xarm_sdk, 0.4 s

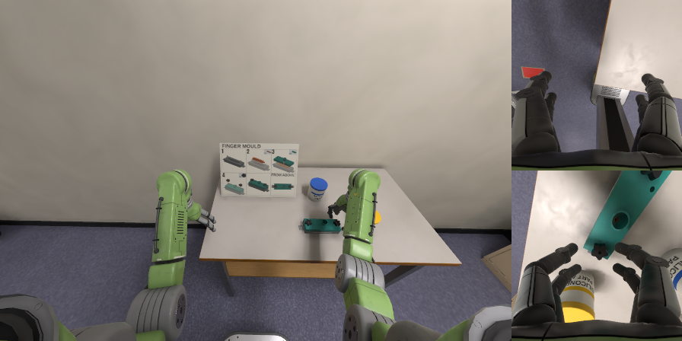R 546 -372 81, 0 0 -100, 86 51 0, 53, tips 19 -35 147, 18 34 147, -18 34 146, -18 -34 147. L 467 251 138, 0 0 -100, 16 -99 0, 126, tips 18 74 147, 18 -74 147, -18 -74 147, -18 74 147. Base. Camera 118 1 761, 74 1 -67, 2 -100 0
right.set_servo_cartesian([546.5, -372.3, 81.2, 179.8, 0.2, 120.4])
right.set_gripper_position(355)
right.move_thumb(18.8, -34.8, 147.0)
right.move_index(18.4, 33.9, 146.6)
right.move_middle(-18.4, 33.8, 146.4)
right.move_ring(-18.4, -33.7, 146.5)
left.set_servo_cartesian([467.3, 250.6, 138.3, -179.8, 0.1, 9.1])
left.set_gripper_position(850)
left.move_thumb(18.4, 74.0, 146.6)
left.move_index(18.4, -74.1, 146.5)
left.move_middle(-18.4, -74.1, 146.5)
left.move_ring(-18.4, 74.1, 146.5)
base.move(0.0, 0.0, 0.0)

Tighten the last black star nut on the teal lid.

right.set_servo_cartesian([473.8, -411.2, 117.0, 180.0, 0.1, 120.4])
right.set_gripper_position(404)
right.move_thumb(18.8, -38.0, 146.9)
right.move_index(18.4, 37.9, 146.5)
right.move_middle(-18.4, 37.8, 146.3)
right.move_ring(-18.4, -37.7, 146.5)
left.set_servo_cartesian([466.5, 250.7, 138.6, -179.9, 0.1, 9.1])
